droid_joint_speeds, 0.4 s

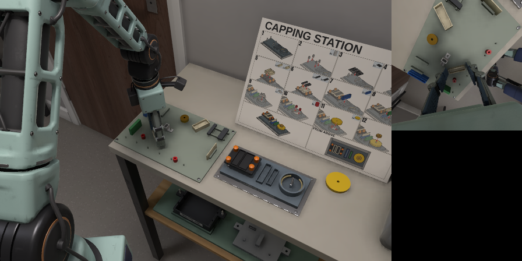R joints 13 38 -5 110 7 32 52, 477 -132 31, 1 1 -100, -96 -28 -1, 56. Torso joints 334. Base. Camera -205 -255 775, 67 1 -74, -5 -100 -6

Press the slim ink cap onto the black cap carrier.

[-0.01, 0.02, -0.01, -0.02, 0.00, 0.01, 0.01, 0.59, 0.000, 0.000, 0.000, 0.000]
